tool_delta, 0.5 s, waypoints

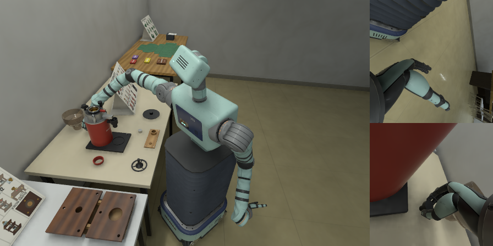R -595 881 1020, 0 100 0, -74 0 -67, 22, tips 12 22 105, 18 57 106, 3 55 106. L 496 1050 600, 97 -7 23, 8 -82 -57, 81, tips 13 10 103, 18 -89 104, 3 -90 105. Base. Camera 1633, 3 62 79, 100 -5 0

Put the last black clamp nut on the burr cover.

R500500500500500500483t502517495i499489497m501495498 L500500500
